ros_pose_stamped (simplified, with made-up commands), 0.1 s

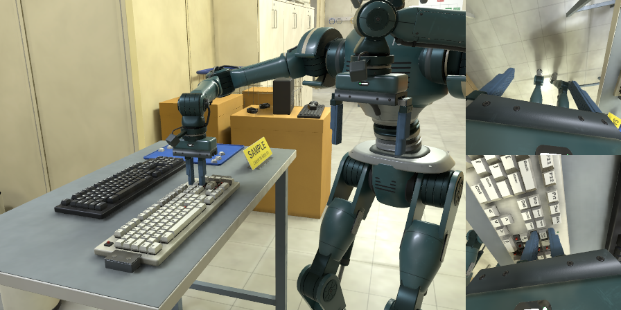R 472 -325 39, 0 0 -100, 39 -92 0, 21. L 489 170 228, 0 0 -100, 0 -100 0, 110. Base. Camera 1171 509 419, -68 -68 -28, -70 72 -3
right_pose: {position: {x: 0.4720, y: -0.3248, z: 0.0390}, orientation: {x: -0.980, y: -0.201, z: 0.001, w: 0.000}}
right_gripper: {position: 0.0213}
left_pose: {position: {x: 0.4893, y: 0.1704, z: 0.2277}, orientation: {x: 1.000, y: 0.001, z: 0.000, w: 0.000}}
left_gripper: {position: 0.1100}
base: {forward: 0.0000, left: 0.0000, turn_left: 0.000}

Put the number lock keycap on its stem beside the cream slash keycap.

right_pose: {position: {x: 0.4722, y: -0.3244, z: 0.0460}, orientation: {x: -0.980, y: -0.200, z: 0.001, w: 0.000}}
base: {forward: 0.0001, left: 0.0000, turn_left: 0.000}
